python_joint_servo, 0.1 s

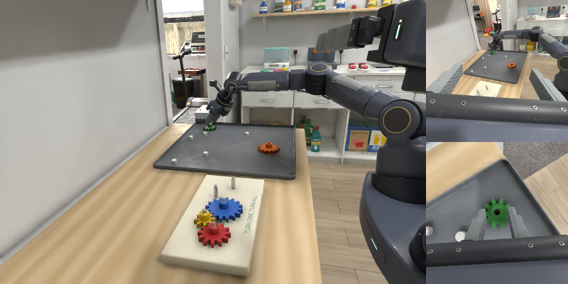R joints 46 63 62 49 91 -55 30, 695 -547 45, 51 -29 -81, -48 -88 0, 35. L joints 22 -20 -16 109 58 101 65, 290 241 392, 38 -92 -14, -92 -35 -20, 110. Torso joints 502. Camera 389 637 424, 23 -90 -36, -97 -23 -4
right.servo_j([0.810, 1.102, 1.077, 0.848, 1.584, -0.960, 0.526])
right.gripper.move(0.035)
left.servo_j([0.385, -0.344, -0.275, 1.904, 1.014, 1.759, 1.126])
left.gripper.move(0.110)
torso.move(0.502)

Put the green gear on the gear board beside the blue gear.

right.servo_j([0.794, 1.133, 1.071, 0.802, 1.580, -0.945, 0.504])
left.servo_j([0.385, -0.345, -0.276, 1.905, 1.014, 1.760, 1.125])
